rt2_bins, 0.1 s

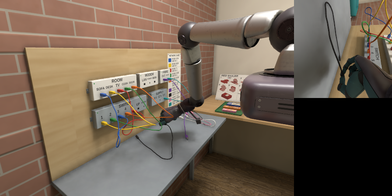R 591 -204 895, 72 -20 -66, 27 96 0, 2, tips 18 34 106, 20 57 108, 7 45 62, -10 43 56, -22 42 51. Base. Camera 80 568 1278, 61 -76 -24, -79 -62 -4

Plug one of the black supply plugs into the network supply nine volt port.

0 127 119 140 128 128 140 255 128 128 128 128 128 128 128 128 128 128 128 128 128 128 128 128 128 128
